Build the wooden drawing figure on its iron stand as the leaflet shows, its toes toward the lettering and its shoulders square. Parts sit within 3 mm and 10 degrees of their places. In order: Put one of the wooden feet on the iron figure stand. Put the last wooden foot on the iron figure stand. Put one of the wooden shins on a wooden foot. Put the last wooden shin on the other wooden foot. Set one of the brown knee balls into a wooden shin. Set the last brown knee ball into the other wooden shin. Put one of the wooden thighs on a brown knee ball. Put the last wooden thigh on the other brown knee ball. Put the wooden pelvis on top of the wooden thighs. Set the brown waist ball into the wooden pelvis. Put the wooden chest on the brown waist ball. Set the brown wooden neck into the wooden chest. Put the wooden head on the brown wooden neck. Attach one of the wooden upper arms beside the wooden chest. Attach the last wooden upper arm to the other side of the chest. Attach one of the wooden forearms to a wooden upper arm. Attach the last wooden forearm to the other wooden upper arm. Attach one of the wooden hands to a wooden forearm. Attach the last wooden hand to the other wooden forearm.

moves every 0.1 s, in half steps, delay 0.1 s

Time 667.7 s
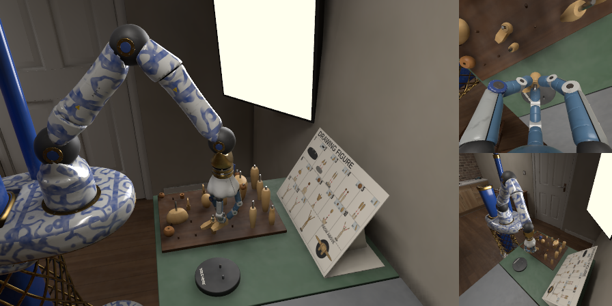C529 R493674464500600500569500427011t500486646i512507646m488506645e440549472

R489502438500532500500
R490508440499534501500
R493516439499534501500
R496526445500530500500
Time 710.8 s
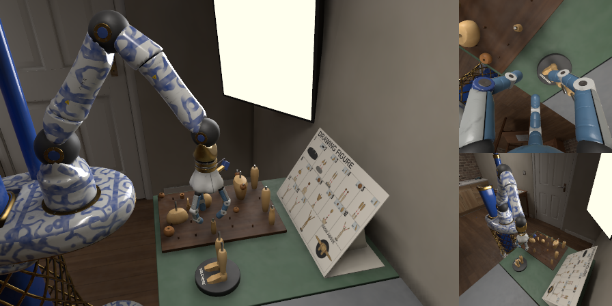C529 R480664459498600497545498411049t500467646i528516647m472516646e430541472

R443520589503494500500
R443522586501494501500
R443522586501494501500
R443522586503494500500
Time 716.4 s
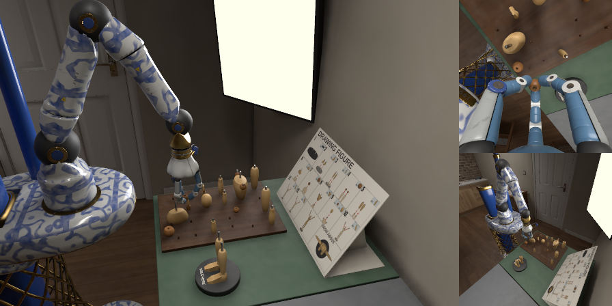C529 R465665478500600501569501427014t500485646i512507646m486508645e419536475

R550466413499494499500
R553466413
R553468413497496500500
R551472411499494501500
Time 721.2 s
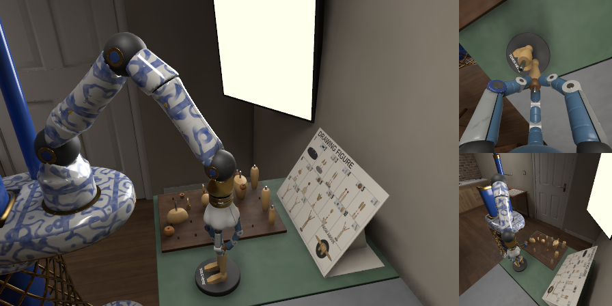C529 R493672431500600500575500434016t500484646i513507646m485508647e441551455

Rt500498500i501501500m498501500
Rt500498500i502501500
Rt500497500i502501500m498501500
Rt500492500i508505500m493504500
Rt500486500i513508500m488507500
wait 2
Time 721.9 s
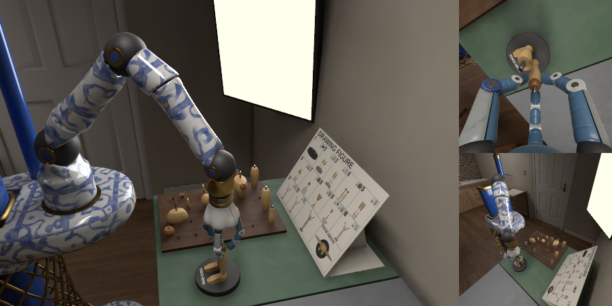C529 R493672431500600500575500434032t500475646i520511646m479512646e442551455

R500500500
hold
R500488500
R499464501
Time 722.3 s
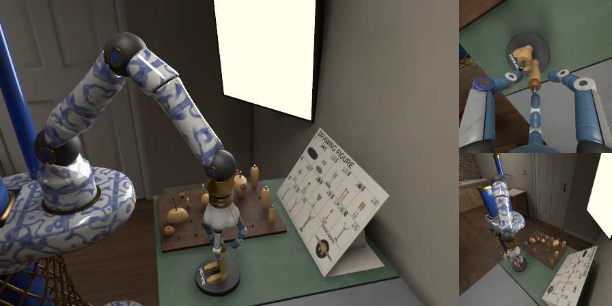C529 R493672431500600500575500434048t500468646i528516646m472516646e442551455

R498450514500498500500
R496446531500492500500
R497454551500480500500
R495472571500466500500
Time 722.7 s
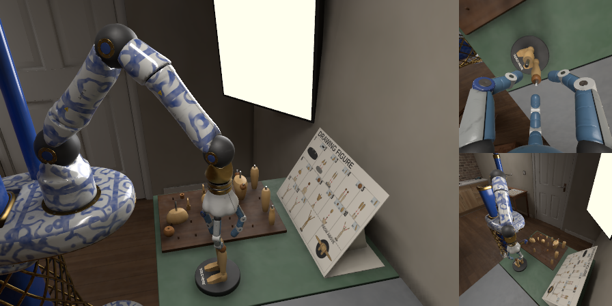C529 R493662435500600500577500436048t500468646i528516646m472516646e436545458

R497492586499454501500
R504510593499446501500
R511522597501440501500
R513530599501438501500
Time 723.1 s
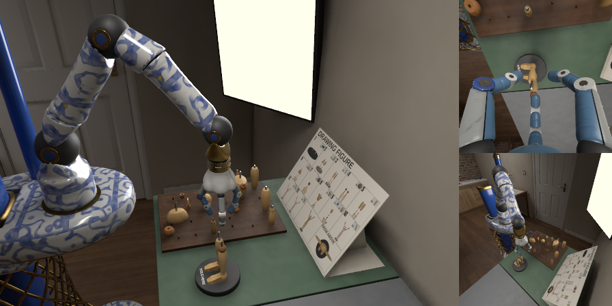C529 R492660453501600499594499465048t500468646i528516646m472516646e432543464

R517536597501440501500
R520540594501440499500
R521544593501438499500
R518544593500438500500
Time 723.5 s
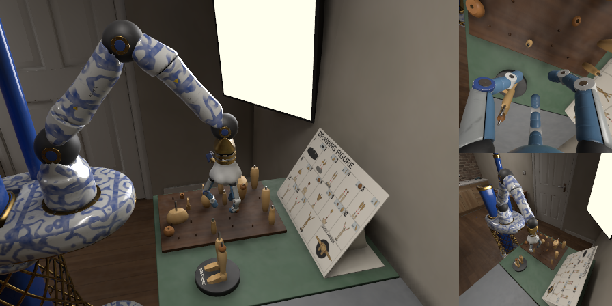C529 R496668475500600499599500512048t500468646i528516646m472516646e438547470

R520546591500440500500
R521550590503440500500
R519554583503444500500
R517558573501454499500
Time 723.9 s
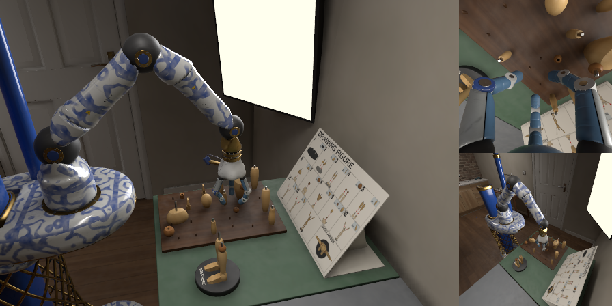C529 R500678496500600500583501556048t500468646i528516646m472516646e447557478

R512558555501470499500
R507550528501486499500
R503534508
R501514501
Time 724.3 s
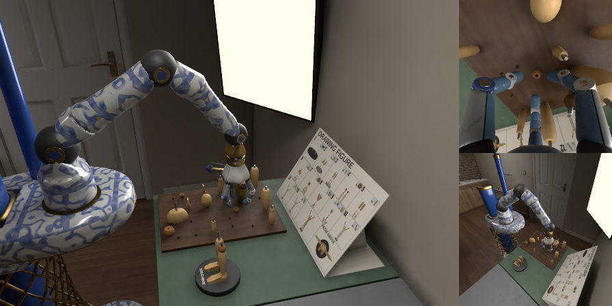C529 R503691508499600500566500575048t500468646i528516646m472516646e454568483

hold
hold
hold
hold
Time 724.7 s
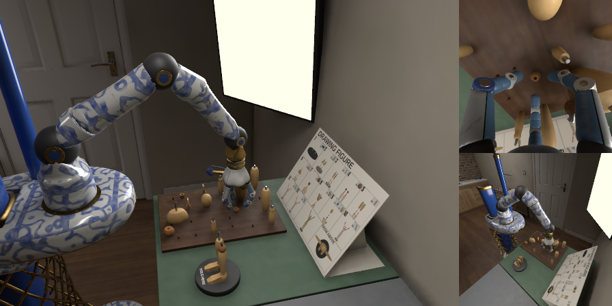C529 R503693508500600500566500575048t500468646i528516646m472516646e454569484

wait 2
R499508499t500505500i496498500m504498500
R499514499t500510500i491495500m509495500
R500516500t500511500i491495500m510494500
R500516500t500511500i490494500m510494500
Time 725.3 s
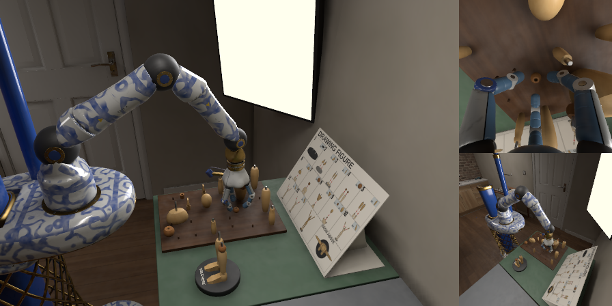C529 R503695508500600500566500575041t500472646i525514646m475515646e455570484

R500516500t500501500i499499500m501499500
R500514500t500504499i494497498m506497498
R500514500t500503500i497499500m503498500
R500512500
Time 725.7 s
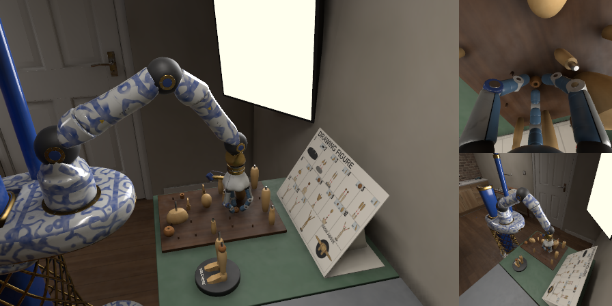C529 R503698508500600500566500575025t500479646i518510646m482510646e456572485

R500508500t500503501i498499501m502499501
Rt500502499i498498499m503499499
Rt500506497i493495496m508496496
Rt500509495i488492493m513493493
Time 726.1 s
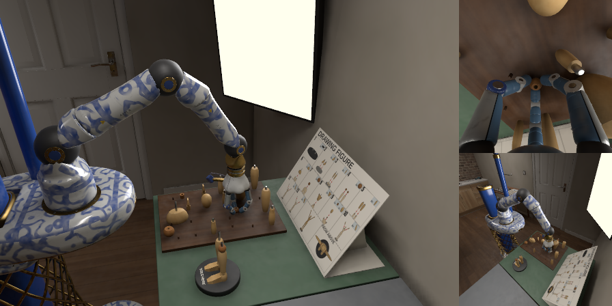C529 R503700508500600500566500575018t500484647i515509646m485508647e457574485

Ri488493493m512493493
hold
Rt500508496i488494494m510493494
hold
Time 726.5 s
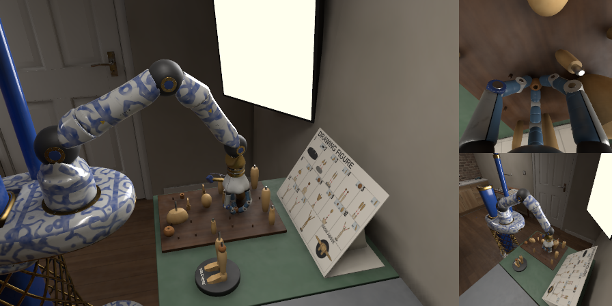C529 R503700508500600500566500575014t500485645i514508645m487507645e457574485

hold
R500482497
R497464492
R493456472
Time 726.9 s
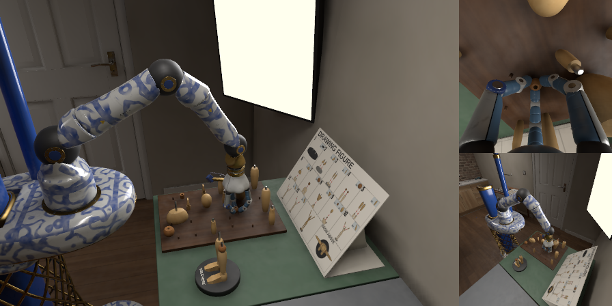C529 R503698508500600500566500575014t500485645i513508645m487507645e456573484

R491454448
R486448430
R484444417
R483446412
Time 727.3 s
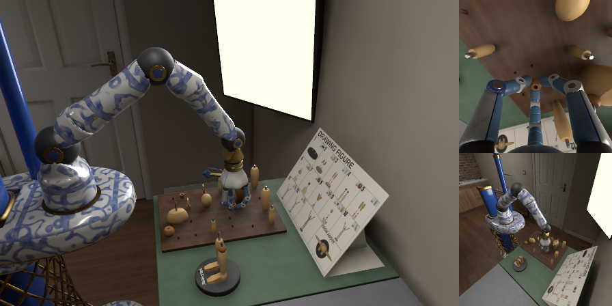C529 R501688497501600501566499575014t500485645i513508645m487507645e451563477

R482446410
R480446409
R483448409
R483448409
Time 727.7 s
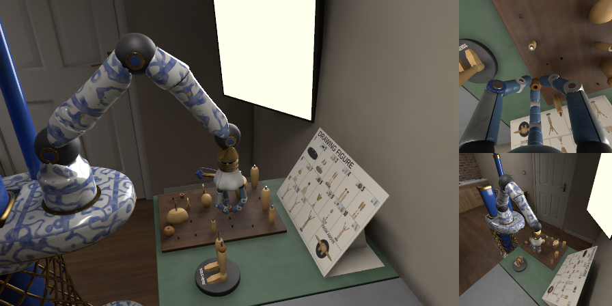C529 R497676477501600501566499575014t500485645i513508645m487507645e443552464

R482450410
R483450409
R482452410
R484462420
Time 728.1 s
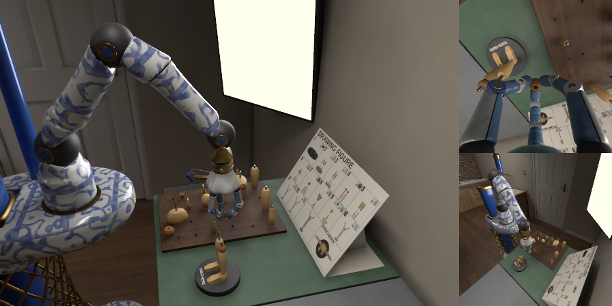C529 R493664456501600500566499575014t500485645i513508645m487507645e434545454

R487474434
R494496459
R498512482t500509496i490493495m510495495
R500512494
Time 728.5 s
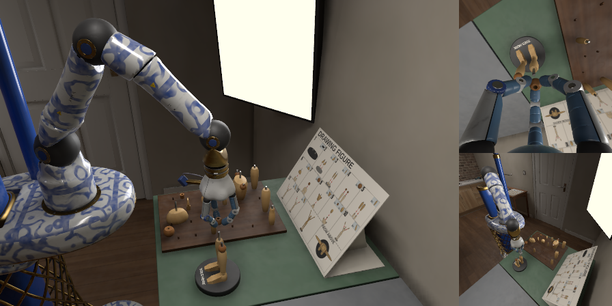C529 R491659442501600500566499575014t500485645i513508645m487507645e429542449

hold
hold
hold
hold
hold
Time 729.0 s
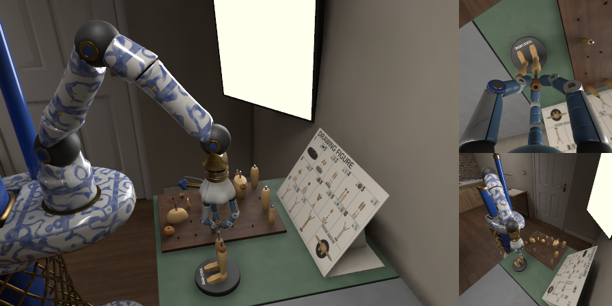C529 R491660441500600500566500575014t500485645i514508646m487507645e430543448

hold
R500502500
R500506500i488493494m510494495
R501508501
R501510501
R499510501
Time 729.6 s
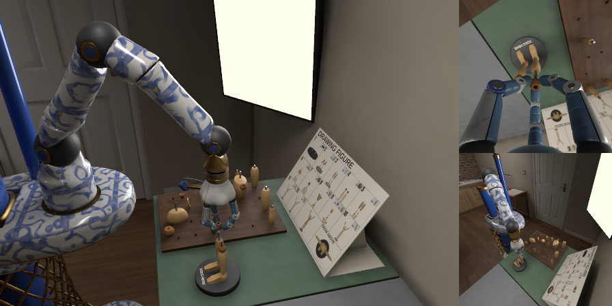C529 R491662441500600500566500575014t500485645i513508646m487507645e431543448

R499510501
R500510500
R501508499
R500506500
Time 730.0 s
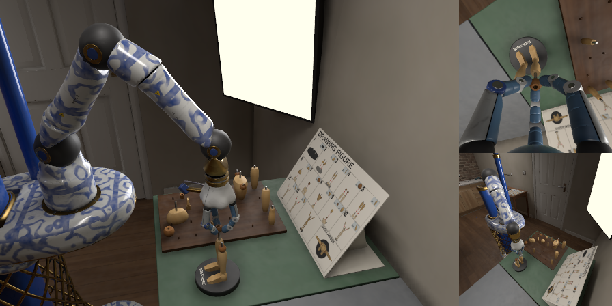C529 R491664441500600500566500575014t500485645i513508646m487507646e432544448

R500506500
R500506500
R500506500
R500506500
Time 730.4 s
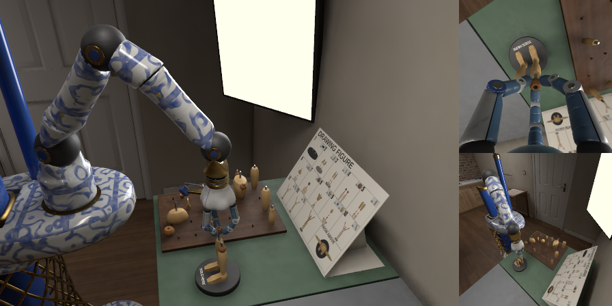C529 R491665441500600500566500575014t500485645i513508646m487507646e433545448

R500508500
R500510500
R500512500
R500510500
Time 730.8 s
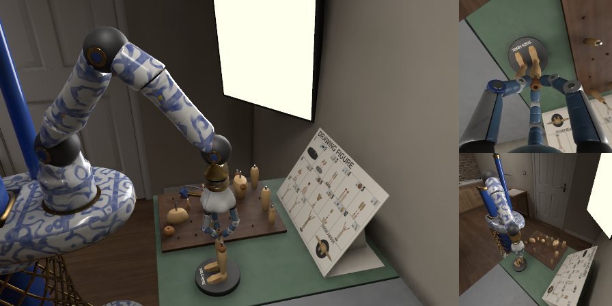C529 R491668441500600500566500575014t500485645i513508646m487507646e434546447

R500510500
R500510500
R500510500
R500510500
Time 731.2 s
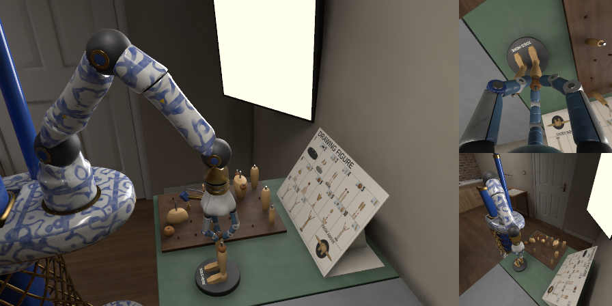C529 R491670441500600500566500575014t500485645i513508646m487507646e435547447

R500508500
R500504500
R500504500m510493494
hold
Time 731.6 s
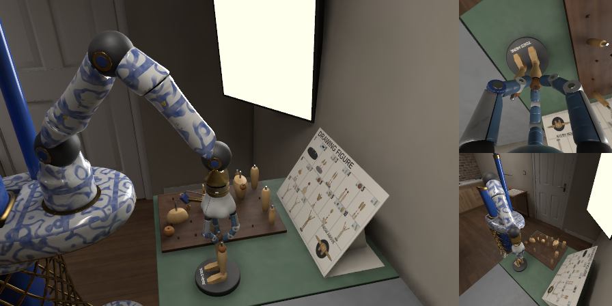C529 R491672441500600500566500575014t500485645i513508646m487507646e436548447

hold
hold
Rt500504498i494497497m505497497
Rt500501500i499500500m501500500
Rt500499500i501500500m499501500
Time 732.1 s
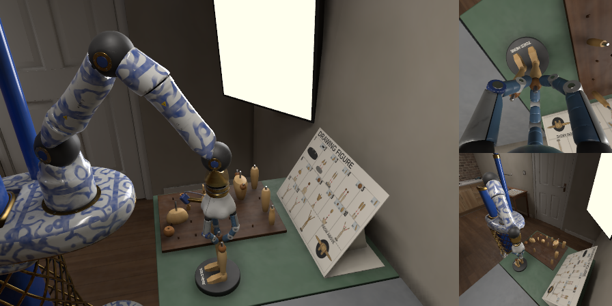C529 R491672441500600500566500575014t500485646i513508646m487507645e437548447

Rt500498500i502501500m499501500
Rt500498500i502501500m498501500
Rt500497500i502501500m498501500
Rt500491500i508504500m492505500
Rt500486500i512507500m487508500
Rt500482501i516509501m484510501
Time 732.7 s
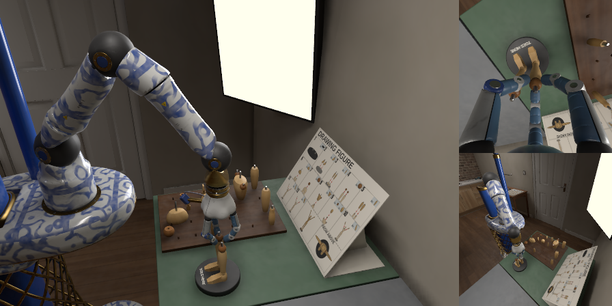C529 R491672441500600500566500575023t500480646i517510646m483509646e437548447

Rt500484501i515509501m485509501
hold
Rt500495500
hold
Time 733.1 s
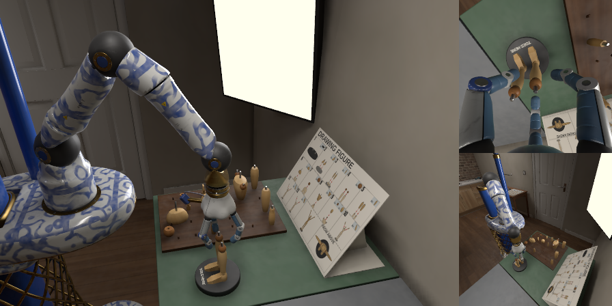C529 R491672441500600500566500575062t500460647i533520647m466519647e437548447

hold
R499488501
R500468503
R503452514500498500500
